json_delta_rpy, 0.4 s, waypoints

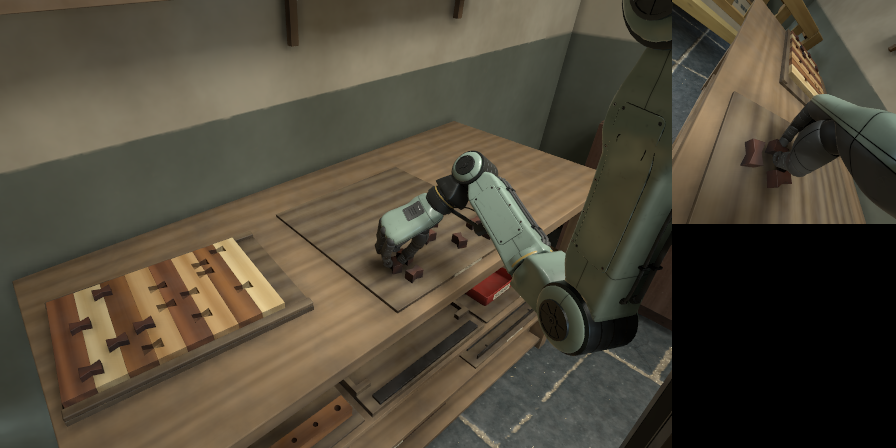R 449 -95 38, 25 -10 -96, 53 85 5, 1, tips 20 41 148, 21 70 150, 8 52 89, -13 48 79. Base. Camera 38 557 649, 56 -61 -56, -74 -67 0

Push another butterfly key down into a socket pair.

{"arm": {"position": {"x": 0.7, "y": 1.2, "z": 22.7}, "rotation": {"roll": 0.6, "pitch": 0.2, "yaw": -0.5}, "thumb": {"thumb_x": 1.0, "thumb_y": 5.6, "thumb_z": -0.8}, "index": {"index_x": 1.0, "index_y": -5.8, "index_z": -0.9}, "middle": {"middle_x": 0.0, "middle_y": -0.7, "middle_z": -6.4}, "ring": {"ring_x": 0.0, "ring_y": 0.0, "ring_z": -5.1}}, "base": {"forward": 0.5, "left": 0.0, "turn_left": 0.0}}
